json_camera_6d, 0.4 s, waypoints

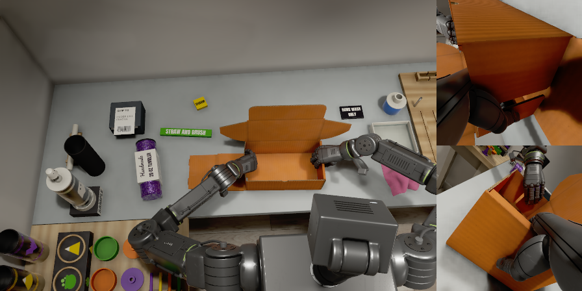R 356 72 1358, -12 41 90, -99 -9 -9, 5, tips 13 29 103, 17 45 104, 4 47 103, -11 47 102, -23 50 92. L 98 49 1385, -6 -34 94, -100 5 -5, 0, tips 11 -32 103, 17 -41 105, 3 -43 104, -11 -43 102, -23 -42 92. Base. Camera 2113, -5 -42 -91
{"right": {"position": [0.356, 0.072, 1.358], "rotation": [-0.039, 0.906, -0.421, -0.992, -0.087, -0.094], "gripper": 0.005, "thumb": [0.013, 0.029, 0.103], "index": [0.017, 0.045, 0.104], "middle": [0.004, 0.047, 0.103], "ring": [-0.011, 0.047, 0.102], "little": [-0.023, 0.050, 0.092]}, "left": {"position": [0.098, 0.049, 1.385], "rotation": [0.034, 0.939, 0.343, -0.998, 0.052, -0.045], "gripper": 0.000, "thumb": [0.011, -0.032, 0.103], "index": [0.017, -0.041, 0.105], "middle": [0.003, -0.043, 0.104], "ring": [-0.011, -0.043, 0.102], "little": [-0.023, -0.042, 0.092]}, "base": [0.000, 0.000, 0.000]}

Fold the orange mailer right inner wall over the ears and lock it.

{"right": {"position": [0.359, 0.077, 1.366], "rotation": [-0.097, 0.904, -0.416, -0.995, -0.101, 0.012], "gripper": 0.000, "thumb": [0.014, 0.048, 0.096], "index": [0.017, 0.040, 0.102], "middle": [0.004, 0.047, 0.104], "ring": [-0.010, 0.046, 0.102], "little": [-0.023, 0.047, 0.091]}, "left": {"position": [0.096, 0.051, 1.389], "rotation": [0.040, 0.941, 0.336, -0.997, 0.061, -0.050], "gripper": 0.000, "thumb": [0.020, -0.062, 0.086], "index": [0.016, -0.024, 0.096], "middle": [0.004, -0.038, 0.101], "ring": [-0.010, -0.038, 0.100], "little": [-0.023, -0.041, 0.091]}, "base": [0.000, 0.000, 0.000]}
